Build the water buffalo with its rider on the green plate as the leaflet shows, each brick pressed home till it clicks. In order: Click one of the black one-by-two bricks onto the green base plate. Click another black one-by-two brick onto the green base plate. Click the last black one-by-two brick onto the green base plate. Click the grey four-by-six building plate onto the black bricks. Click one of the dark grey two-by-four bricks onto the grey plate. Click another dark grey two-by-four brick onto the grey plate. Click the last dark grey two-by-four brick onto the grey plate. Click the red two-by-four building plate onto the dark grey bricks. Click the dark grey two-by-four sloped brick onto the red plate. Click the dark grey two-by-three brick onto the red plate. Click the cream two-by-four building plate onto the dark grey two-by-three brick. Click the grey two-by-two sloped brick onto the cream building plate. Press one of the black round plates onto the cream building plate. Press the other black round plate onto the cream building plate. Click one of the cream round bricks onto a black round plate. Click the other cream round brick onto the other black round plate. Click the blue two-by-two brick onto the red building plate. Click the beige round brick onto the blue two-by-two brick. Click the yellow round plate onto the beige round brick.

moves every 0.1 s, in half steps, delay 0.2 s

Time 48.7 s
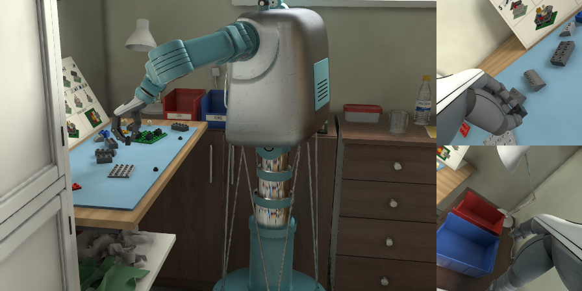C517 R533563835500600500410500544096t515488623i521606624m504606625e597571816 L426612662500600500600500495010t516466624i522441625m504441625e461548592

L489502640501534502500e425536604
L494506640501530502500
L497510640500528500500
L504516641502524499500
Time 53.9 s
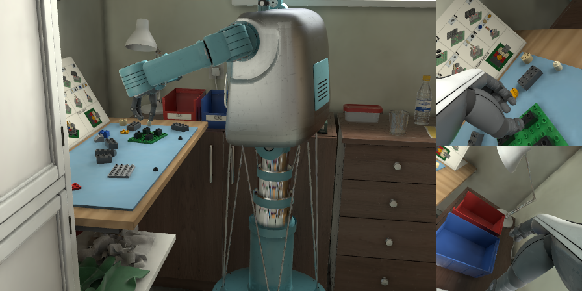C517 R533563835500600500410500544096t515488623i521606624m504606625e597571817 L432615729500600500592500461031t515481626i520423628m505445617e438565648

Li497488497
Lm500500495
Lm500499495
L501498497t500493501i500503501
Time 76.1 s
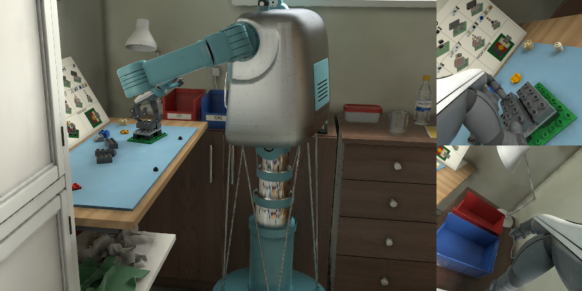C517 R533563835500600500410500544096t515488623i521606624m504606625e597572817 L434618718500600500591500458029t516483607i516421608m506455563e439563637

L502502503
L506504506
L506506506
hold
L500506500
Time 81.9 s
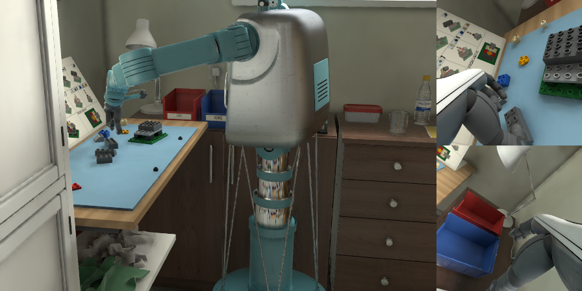C517 R533563835500600500410500544096t515488623i521606624m504606625e597572817 L407622696501600500544500410033t515486609i515420610m506456574e445550612

L497512495500504500500
L499506498
hold
hold
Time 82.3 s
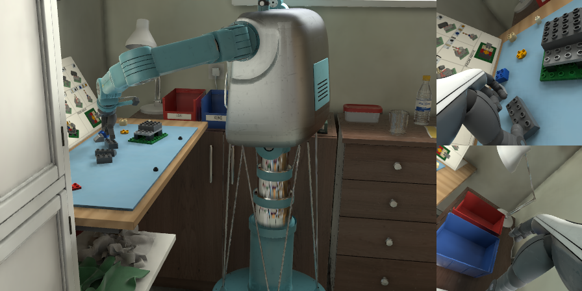C517 R533563835500600500410500544096t515488623i521606624m504606625e597571816 L405625694500600501539500408033t515486609i515420610m506456574e445551612

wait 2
L506506499497500499500
L510510496497502499500
hold
L502504499
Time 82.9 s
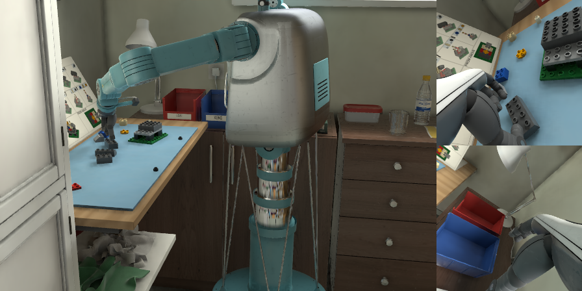C517 R533563835500600500410500544096t515488623i521606624m504606625e597571816 L406626694500600499539499408033t515486609i515420610m506456574e445551612

L500508500
L500514500
L500512500
L500506500t501498498i501503498
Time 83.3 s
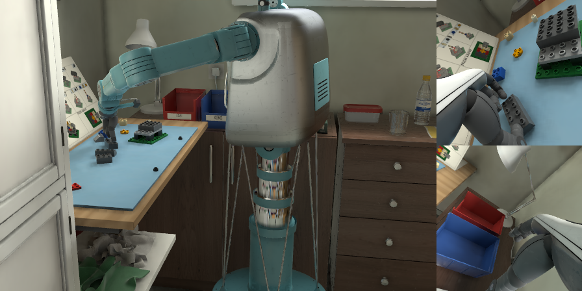C517 R533563835500600500410500544096t515488623i521606624m504606625e597571816 L406627694500600499539499408033t515486609i515420610m506456574e445552612

L500508500t501495497i501505498
hold
L502506499t500499500i500501500
Lt499498500i500503500
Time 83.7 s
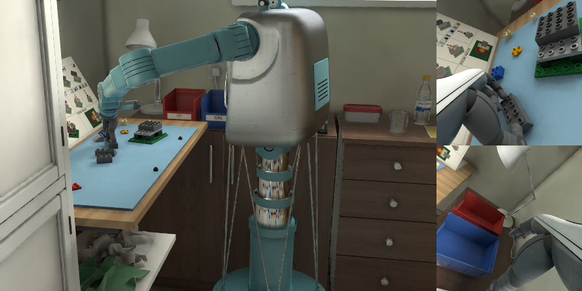C517 R533563835500600500410500544096t515488623i521606624m504606625e597571816 L406628694500600500539499408030t516484608i516422608m506456574e445552613

Lt500496500i501505499m500500497
Lt500495500i501506499
L502502499m500500497
L502490499t500495499i501506499m500500497
L504474502500498500500m500500497
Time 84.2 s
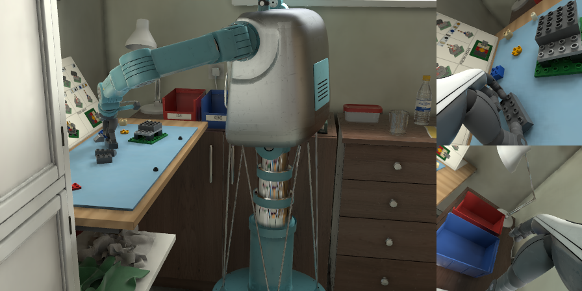C517 R533563835500600500410500544096t515488623i521606624m504606625e597572816 L406628694500600500539500408030t516484608i516422608m506456571e445552613

L524462516500482500500e505496490
L546460528500462500500m500500497e508510490
L562464540498448501500e504526502
L570468546498438501500m500500497
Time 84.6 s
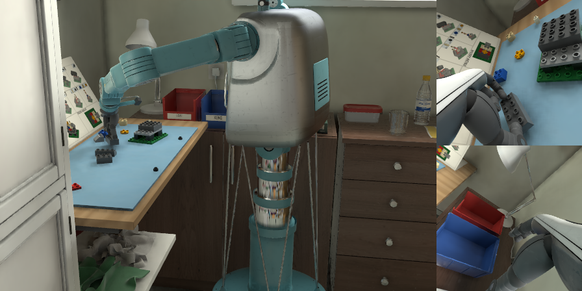C517 R533563835500600500410500544096t515488623i521606624m504606625e597571817 L410623696501600499546499411030t515484608i516422608m506456568e446552611

L573478551501434502500
L570486549503436501500t501494499m500500497
L556496538503450501500
L538504524500466500500
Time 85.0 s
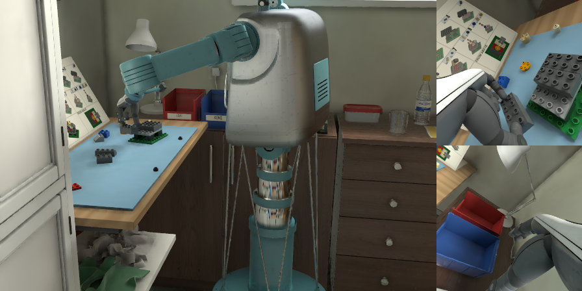C517 R533563835500600500410500544096t515488623i521606624m504606625e597571817 L425617705500600499580499439030t515484608i516422608m506456565e443560619

L522506513498480501500m500499499
L511506507500490500500
hold
L500504500499500498500
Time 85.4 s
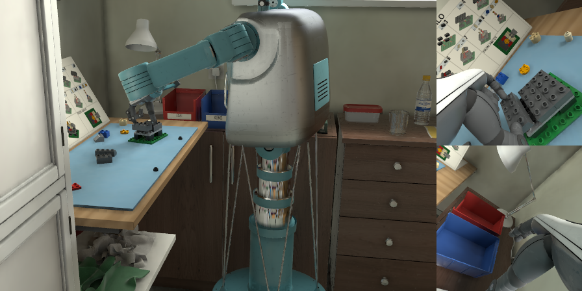C517 R533563835500600500410500544096t515488623i521606624m504606625e597571817 L432617710500600500591500459030t516484608i516422608m506456563e442564627

hold
hold
hold
L502502503500498500500
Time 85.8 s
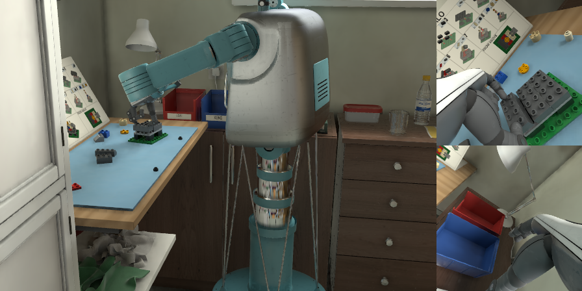C517 R533563835500600500410500544096t515488623i521606624m504606625e597572817 L432618710501600500591499459030t516484608i516422608m506455563e442564627

L502504508
hold
L501504502
L500506500
L501508502
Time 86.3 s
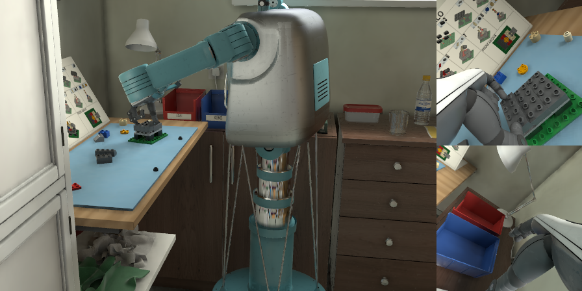C517 R533563836500600500410500544096t515488623i521606624m504606625e597572817 L432619711501600500592499460030t516484608i516422608m506455563e442565629

L502512499
L503518498
L504524495
L506532494
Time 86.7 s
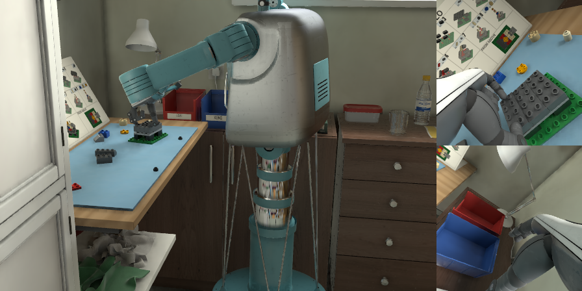C517 R533563835500600500410500544096t515488623i521606624m504606625e597571817 L433620711500600500592500460030t516484607i516422608m506455563e442566629

L506536491
L508540490
L508540490
hold
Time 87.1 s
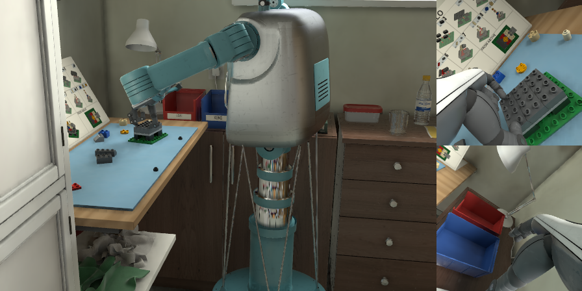C517 R533563835500600500410500544096t515488623i521606624m504606625e597572816 L433621711500600501592501460030t515482606i516420607m506455563e443567628

hold
L502524496e499502503
L499512498t501498501i501506500e496496505
L497508499t500499500i500502500
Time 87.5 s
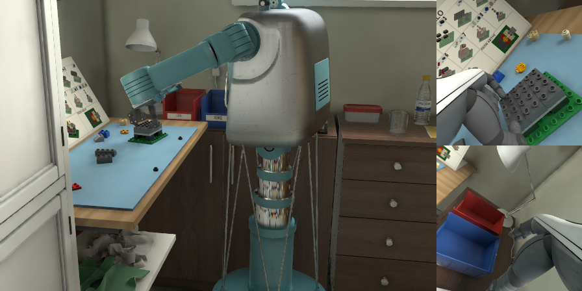C517 R533564835500600500410500544096t515488623i521606624m504606625e597572816 L433621711500600501592500460029t515482606i516420607m506455563e442566628

L500506500t500500499i500499501
L500498500t499500500i499497503
L498490501t499502500i499496504
L498484501t499503502i499496505
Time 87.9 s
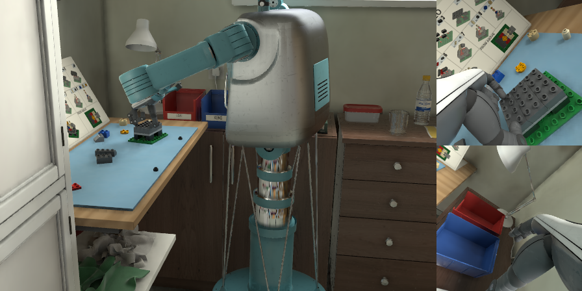C517 R533563835500600500410500544096t515488623i521606624m504606625e597572817 L433620711501600500592499460030t515483606i516420607m506455563e442566629

L498482501
Lt500503504i500501501m500501505
L500496500t500503503m500502507
Lm500501509
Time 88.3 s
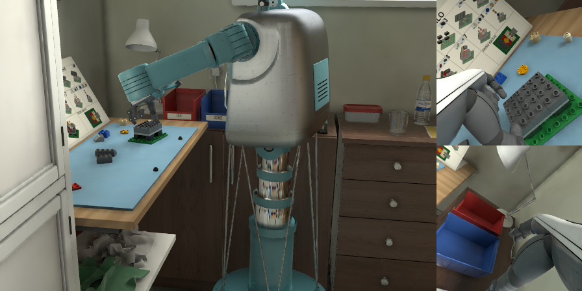C517 R533563835500600500410500544096t515488623i521606624m504606625e597571817 L433617711501600500592499460035t514486609i515416612m506455563e441564629

hold
L499500498t501499499i501502500m500499505
L494500487501496502500t501497500i501504500m500500502
L490500469499492503500t500499499i500501500m500500502
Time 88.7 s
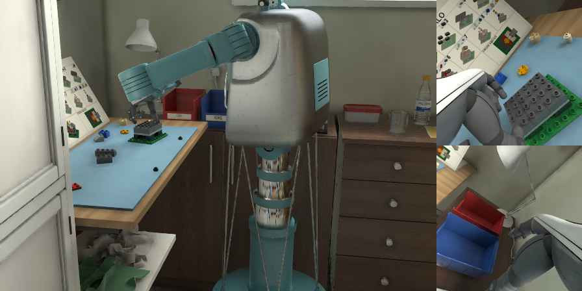C517 R533563835500600500410500544096t515488623i521606624m504606625e597572817 L433617711501600500592499460035t515488611i515418612m506456572e441564629

L482498440499484503500t500498500i500503499m500501500
L473498413500478500500t500496500i500504499m500500497
L467498392500474500500t501494500i501506499m500500497e533466412
L462498380500470500500t500501499i500498499m500500501
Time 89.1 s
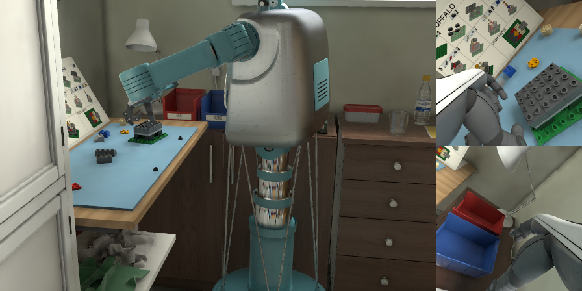C517 R533563836500600500410500544096t515488623i521606624m504606625e597572817 L429617700499600500595500470030t515485610i515422611m506457573e444563619

L462498376500468500500m500500503
L462500376499468498500
L462502376499468498500
L460502377500468500500t500501500
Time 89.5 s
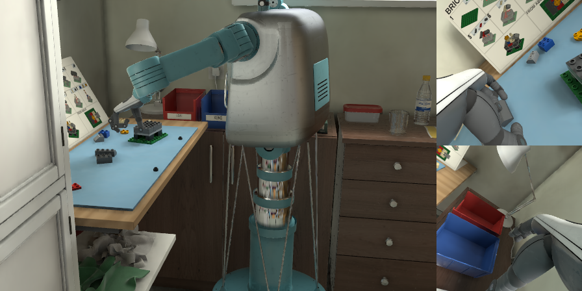C517 R533563835500600500410500544096t515488623i521606624m504606625e597572817 L421617674500600500600500492032t515485609i516420610m506457574e455554600

L462502376500468500500
L459502375498468501500
L462504376498468501500
L462506376500468500500
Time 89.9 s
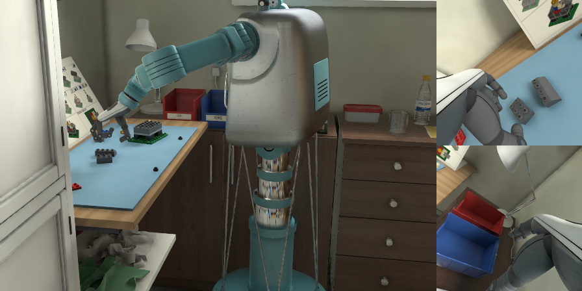C517 R533563835500600500410500544096t515488623i521606624m504606625e597572817 L412617648500600500599500515033t515486609i516420610m506457574e466545588

L462508376500468500500
L460510377500468500500
L460514377498468501500
L461518379498470501500
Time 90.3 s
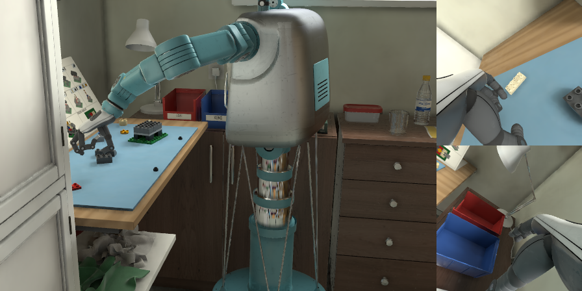C517 R533563835500600500410500544096t515488623i521606624m504606625e597572817 L404619622500600500593500538033t515486609i516420610m506457574e474540583

L465524390498472501500
L470530406500476500500
L480530437500484500500
L491526466498492501500
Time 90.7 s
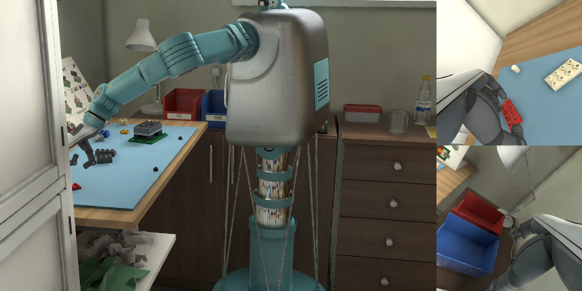C517 R533563835500600500410500544096t515488623i521606624m504606625e597572817 L396624598500600500583500556033t515486609i516420610m506457574e474540583

L496518486498496501500
L498510497
L500506500
hold
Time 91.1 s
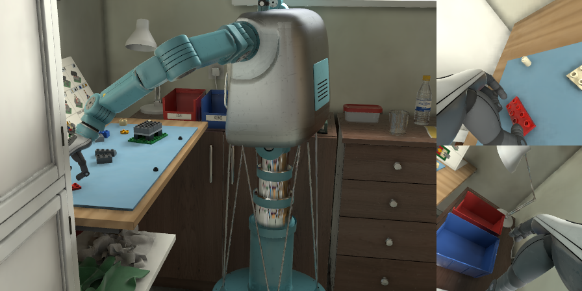C517 R533563835500600500410500544096t515488623i521606624m504606625e597572817 L395628593500600500580500559033t515486609i515420610m506457574e473541584

hold
hold
L501506502
L502514503501502502500
L501518502
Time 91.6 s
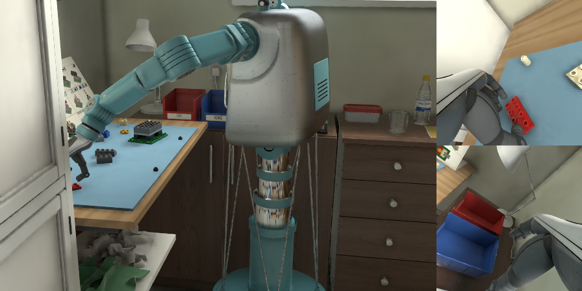C517 R533563835500600500410500544096t515488623i521606624m504606625e597571817 L395628594500600500580500559033t515486609i516420610m506457574e472541584

L500518500
L500512500
Lt501498498i501503498
L500508500t501495498i501505498
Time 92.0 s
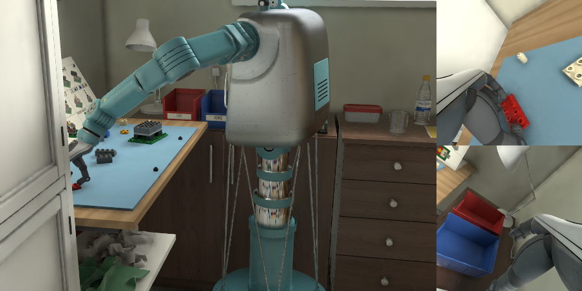C517 R533563836500600500410500544096t515488623i521606624m504606625e597571817 L395631594499600500581501559033t515486609i515420610m506457574e472542584

L500508500t501495498i501505498
Lt501498500i499500500
L500506500t500498500i500502500m500500499
Lt500496500i500504499m500500497
Lt500495500i501506499
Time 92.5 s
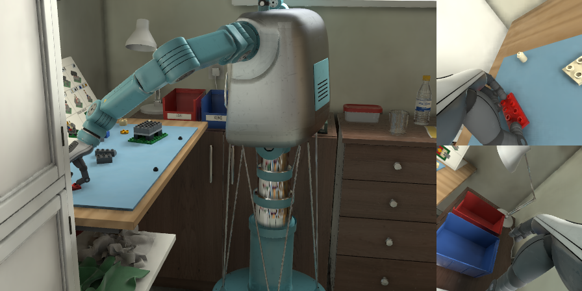C517 R533563836500600500410500544096t515488623i521606624m504606625e597572817 L395632594499600500581501559030t516484607i516422608m506457574e472543584

L500502500m500500497
L500488500m500500497
L501470506499502498500m500500497
L507446531500508500500
L519434561500514500500t501494499m500500497
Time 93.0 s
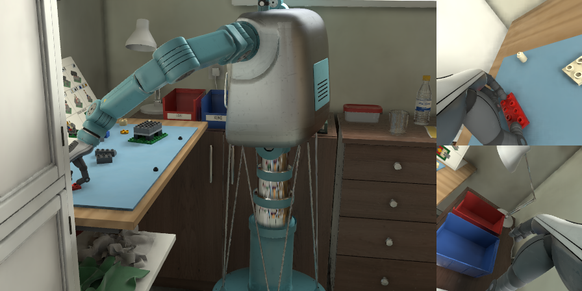C517 R533563835500600500410500544096t515488623i521606624m504606625e597572817 L395630594500600500581500559029t516484608i516422608m506457570e473541584

L529438590500522500500
L533446608500526500500
L537458618500528500500m500500497
L538468620501528497500
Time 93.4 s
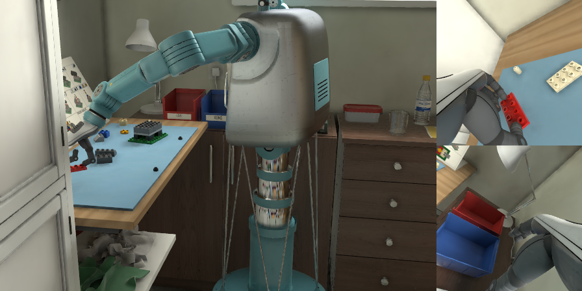C517 R533563835500600500410500544096t515488623i521606624m504606625e597571817 L400617608499600500588501548029t516484608i516422608m506456567e476537582

L538476624501530497500
L538480624502530499500t500494498m500499498
L538484624500530500500
L538488624500530500500
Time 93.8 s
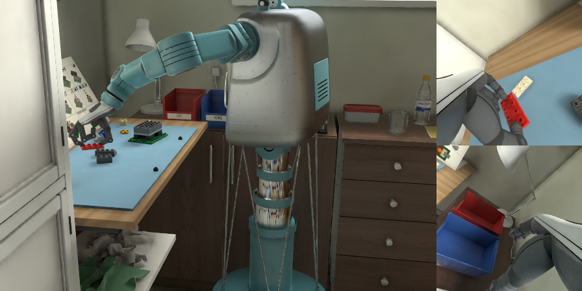C517 R533563835500600500410500544096t515488623i521606624m504606625e597571817 L408611634500600500596500529029t516484608i516422608m506456564e472540584

L539492626502530499500
L539494626502530499500e440546555
L538496624500530500500e436546567
L538500624500530500500e438548578
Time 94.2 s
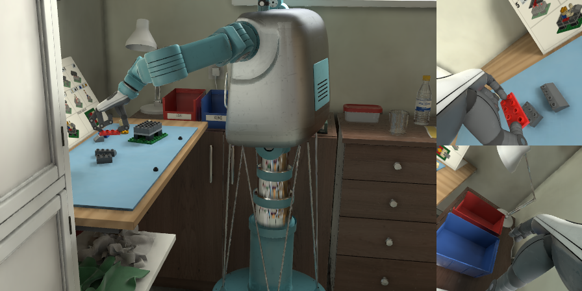C517 R533563835500600500410500544096t515488623i521606624m504606625e597571817 L416608660500600500600500508030t516483608i516422608m506455563e460550593

L541506625501530497500e441550588
L541506625502530499500e447546598
L540510623500530500500e454544601
L537514622500530500500e463540605
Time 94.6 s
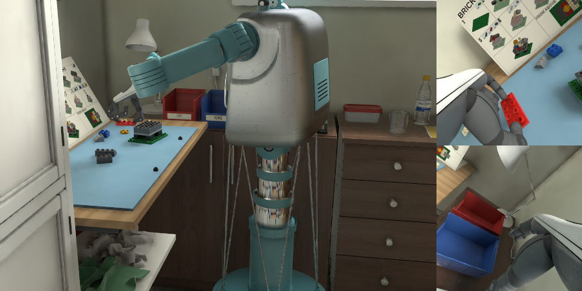C517 R533563835500600500410500544096t515488623i521606624m504606625e597572817 L425608686500600500599500486030t516483608i516422608m506455563e448560612

L537522614500528500500e473534598
L531524596503524501500
L522524566503516501500
L513522537502510499500
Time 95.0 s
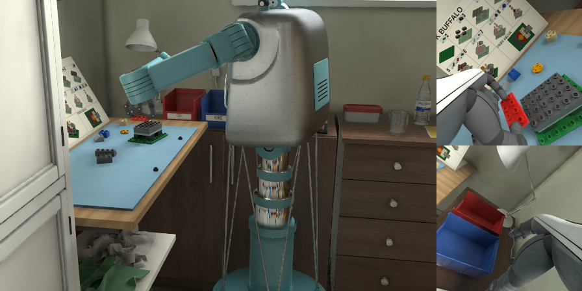C517 R533563836500600500410500544096t515488623i521606624m504606625e597571817 L433612711500600500594500466030t516483608i516422608m506455563e442568632

L506516517
L501510506
hold
hold
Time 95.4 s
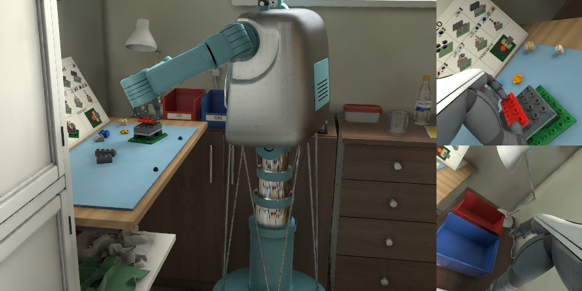C517 R533563835500600500410500544096t515488623i521606624m504606625e597572817 L435616719500600500591500460030t516483608i516422608m506455563e442570636

hold
L502504499
L502508499
L502510499
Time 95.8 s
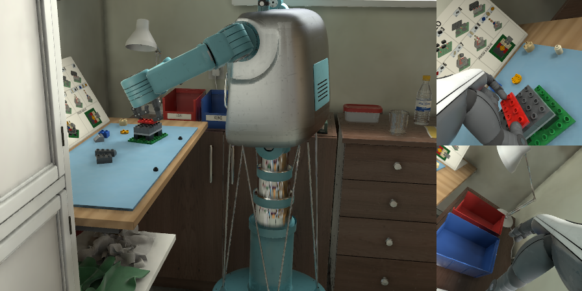C517 R533563835500600500410500544096t515488623i521606624m504606625e597572817 L435616719500600501592500460030t516483608i516422608m506455563e442570636

L500510500
L502512499
L502518496
L504524495
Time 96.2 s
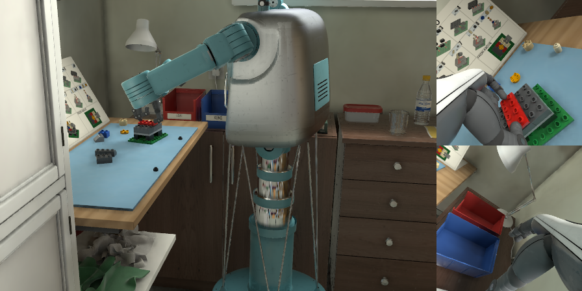C517 R533563835500600500410500544096t515488623i521606624m504606625e597571817 L436618719500600501592501460030t516483607i516422608m506455563e442571636

L505532492497500499500
L506538491
L506540491
L506540491
